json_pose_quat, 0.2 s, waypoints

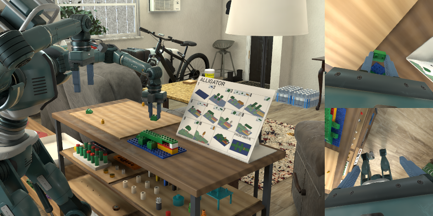R 331 -120 327, 0 0 -100, 0 -100 0, 110. L 479 355 78, 0 0 -100, 97 -24 0, 30. Base. Camera 825 -1292 590, -18 95 -27, 98 18 -1
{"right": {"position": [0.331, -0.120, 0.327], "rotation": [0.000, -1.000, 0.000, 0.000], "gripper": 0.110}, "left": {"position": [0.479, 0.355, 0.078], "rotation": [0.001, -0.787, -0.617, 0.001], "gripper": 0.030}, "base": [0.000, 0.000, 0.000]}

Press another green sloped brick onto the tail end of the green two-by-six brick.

{"left": {"position": [0.481, 0.331, 0.083], "rotation": [0.002, -0.867, -0.497, 0.001], "gripper": 0.000}}
